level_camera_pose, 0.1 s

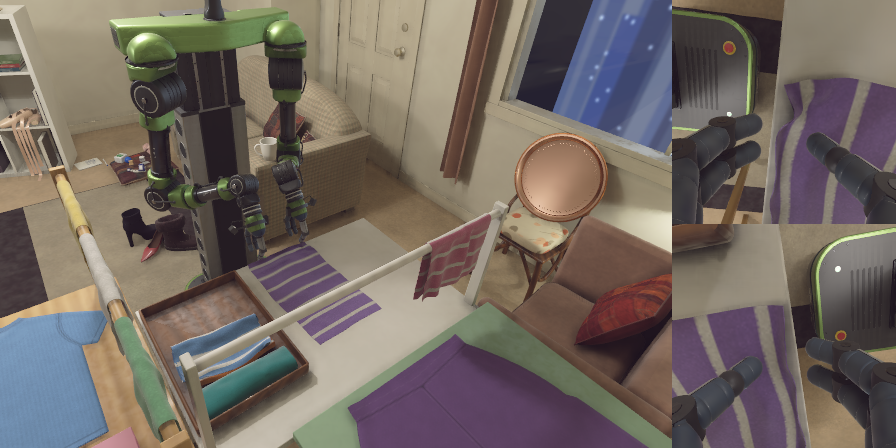R -224 947 1108, 0 100 0, -54 0 84, 33, tips 0 -25 146, 12 25 147, -12 25 147. L -96 947 1204, 0 100 0, 62 0 -79, 34, tips 0 26 145, 12 -25 147, -12 -25 147. Base. Camera 1004, 3 59 80, 100 -5 0
R444737527500600500446500584033t500500500i500500500m500500500 L476737551500600500562500421034t500500500i500500500m500500500 B500500500

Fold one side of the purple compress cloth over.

R448736522500600500445500584034t500499500m500499500 L480736546500600500562500421033i500501500
